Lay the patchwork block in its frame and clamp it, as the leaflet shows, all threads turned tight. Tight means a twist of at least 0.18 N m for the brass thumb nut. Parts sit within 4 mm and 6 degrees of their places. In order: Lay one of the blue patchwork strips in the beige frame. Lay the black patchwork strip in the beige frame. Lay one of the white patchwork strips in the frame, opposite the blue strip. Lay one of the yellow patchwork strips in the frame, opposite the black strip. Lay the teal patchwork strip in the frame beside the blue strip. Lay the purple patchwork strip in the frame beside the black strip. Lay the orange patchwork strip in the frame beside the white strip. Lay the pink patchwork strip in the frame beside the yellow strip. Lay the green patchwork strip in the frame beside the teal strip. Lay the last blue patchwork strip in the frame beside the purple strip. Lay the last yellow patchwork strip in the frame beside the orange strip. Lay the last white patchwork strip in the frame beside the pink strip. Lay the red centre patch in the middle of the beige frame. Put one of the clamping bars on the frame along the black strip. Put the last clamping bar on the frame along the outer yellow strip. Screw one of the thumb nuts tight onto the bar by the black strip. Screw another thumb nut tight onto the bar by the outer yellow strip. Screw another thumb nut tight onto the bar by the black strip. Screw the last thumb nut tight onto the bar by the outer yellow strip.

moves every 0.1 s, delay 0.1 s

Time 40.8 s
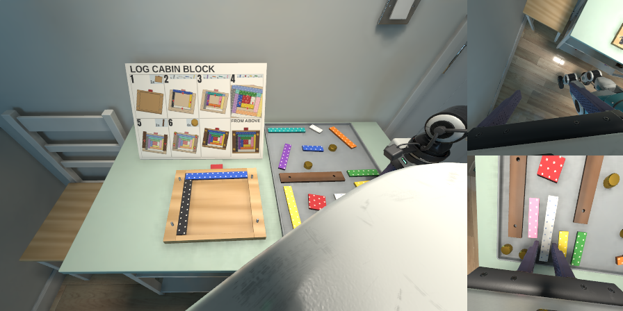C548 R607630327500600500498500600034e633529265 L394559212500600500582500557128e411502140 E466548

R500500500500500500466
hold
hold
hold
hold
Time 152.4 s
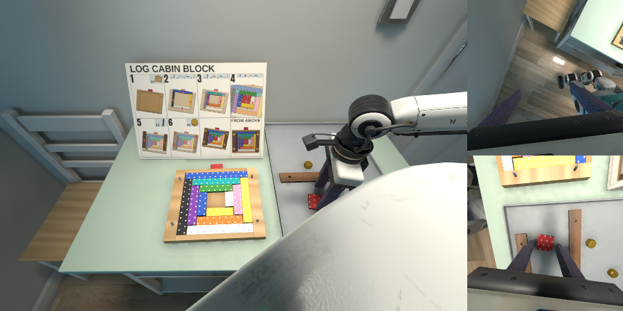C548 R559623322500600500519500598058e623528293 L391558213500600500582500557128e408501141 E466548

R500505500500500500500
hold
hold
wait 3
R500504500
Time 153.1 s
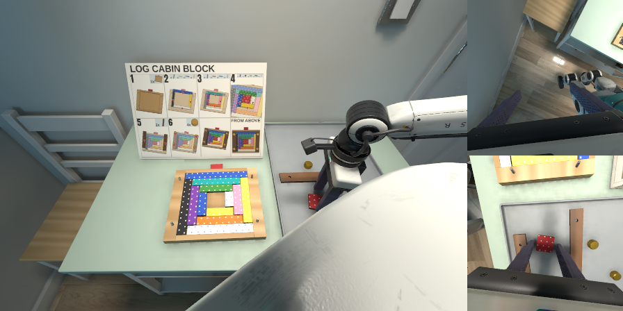C548 R562625322500600500518500598058e625529295 L394558212500600500582500557128e411502140 E466548

R500508500
R501510500
R501509500
R501506500
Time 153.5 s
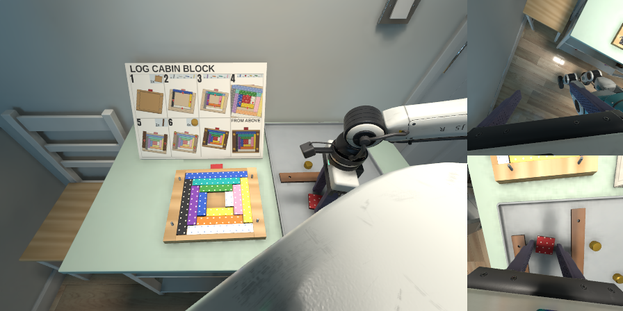C548 R562629322500600500518500598058e625529296 L394558212500600500582500557128e411502140 E466548

hold
hold
R499500500500501500460
R499500500500501500460
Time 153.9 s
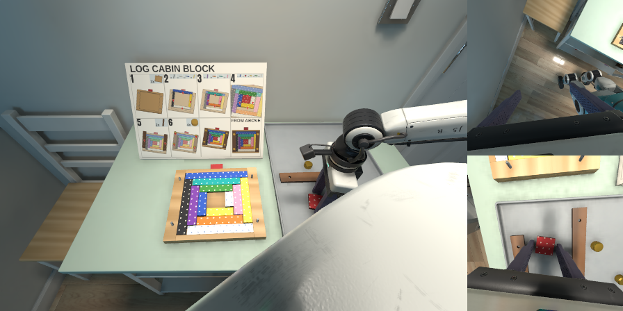C548 R562630322500600500518500598058e624529297 L394558212500600500582500557128e411502140 E466548

R500500500500500500460
hold
R500500500500500500460
R500500500500500500490
R500500500500500500490
R500499500500500500490
hold
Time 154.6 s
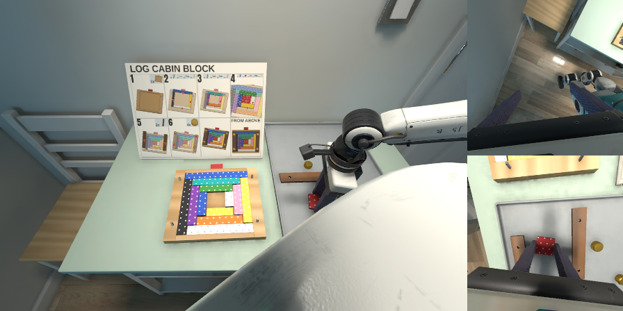C548 R562630322500600500519500598046e624530297 L394558212500600500582500557128e411502140 E466548

R500500500
hold
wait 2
R500492500
R498483500
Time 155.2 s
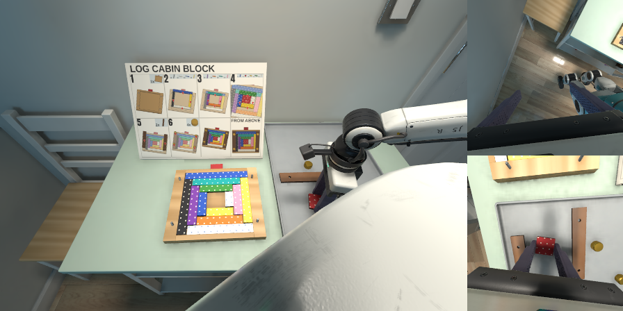C548 R562630322500600500519500598046e624529297 L394558212500600500582500557128e411502140 E466548

R493475500500499500500
R486473500500497500500
R473477500500496500500
R461484500500496500500
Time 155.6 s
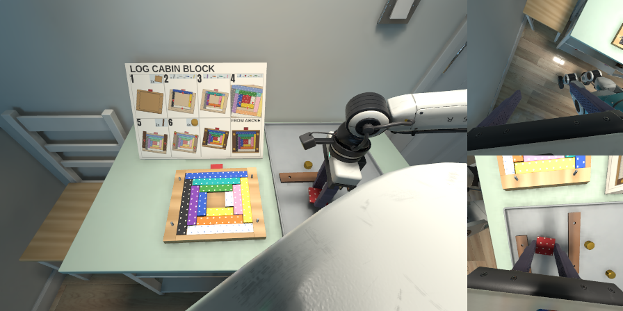C548 R556619322500600500517500598046e622528295 L391558213500600500582500557128e408501141 E466548

R452491501500496500500
R447497501500495500500
R445500501500495500500
R445500501500495501500
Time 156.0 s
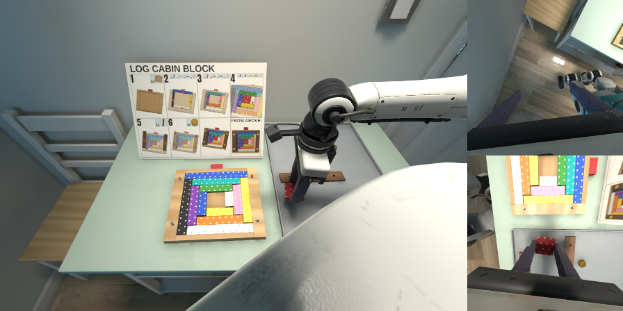C548 R539615322501600500510500599046e613540314 L394558212500600500582500557128e411502140 E466548

R445500501500495501500e448520536
R445500501500495500500
R445500501500495500500
R446502500500495501500
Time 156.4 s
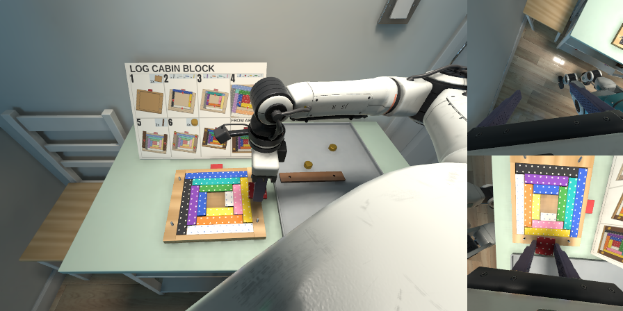C548 R509616321501600500503500600046e583551328 L388559211500600500582500557128e405503138 E466548

R451504500500495501500
R459507500501496501500
R472511500
R486513500500499501500
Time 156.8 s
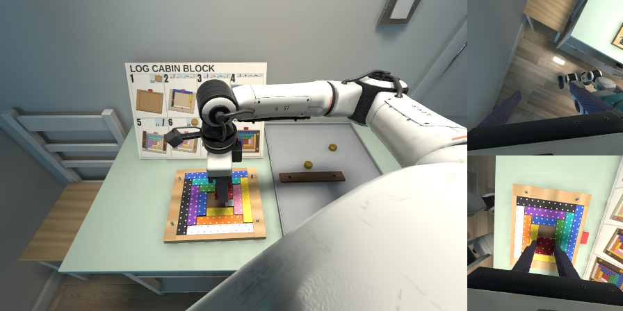C548 R488618321501600500496500600046e561556334 L388559211500600500582500557128e405503138 E466548

R495509501
hold
R499501499
hold
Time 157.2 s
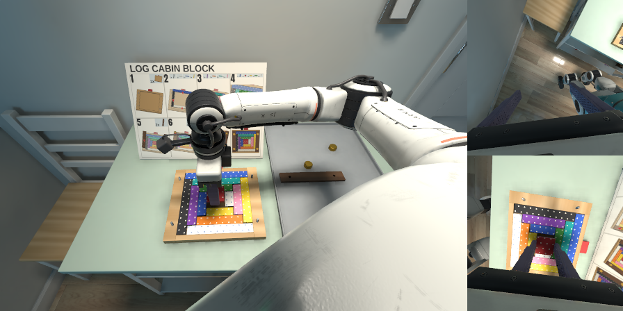C548 R484621321500600500495500600046e558558334 L388559211500600500582500557128e405503138 E466548

R500500500
hold
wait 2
R500504500
R500507500500501500500
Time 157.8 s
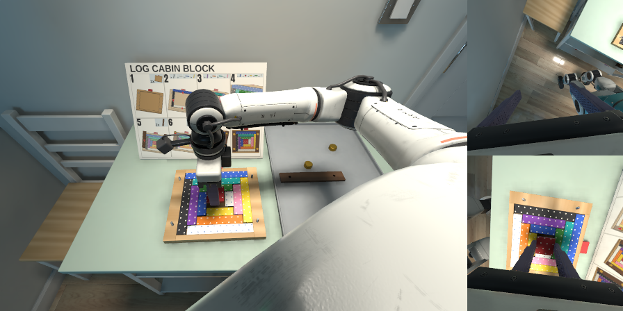C548 R484621321500600500495500600046e558558334 L388559211500600500582500557128e405503138 E466548

R500510500
R500510500
R500508500
R500506500
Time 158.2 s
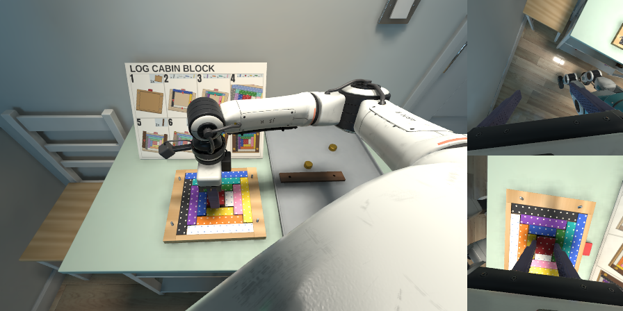C548 R484626321500600500496500600046e558560334 L388559211500600500582500557128e405503138 E466548

R500504500
R500503500
hold
hold
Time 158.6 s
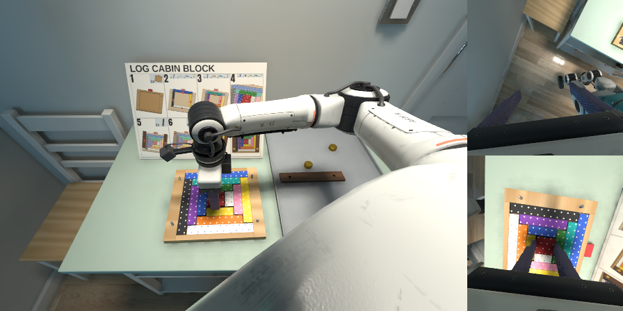C548 R484627321500600500496500600046e558561333 L388559211500600500582500557128e405503138 E466548

hold
R500500500500500500510
R500500500500500500509
hold
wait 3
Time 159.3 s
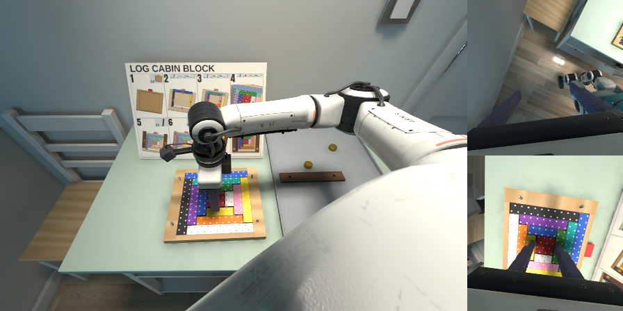C548 R484627321500600500496500600055e558561333 L388559211500600500582500557128e405503138 E466548

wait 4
R500492500
R502484500
R508479502
R517478505500500500497
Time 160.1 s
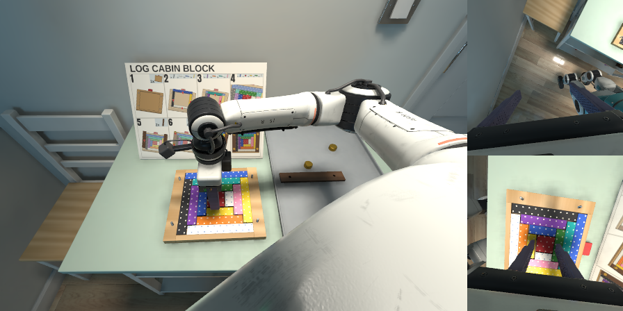C548 R484624321500600500496500600055e558559334 L388559211500600500582500557128e405503138 E466548

R530482509
R541489511
R547495513
R549498514
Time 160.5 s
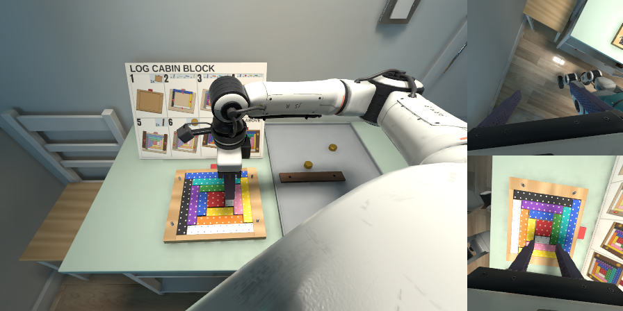C548 R496616325499600500496500600055e571554332 L388559211500600500582500557128e405503138 E466548

R550500514500500499496
R550500514500500499494
R551500514
R551500515
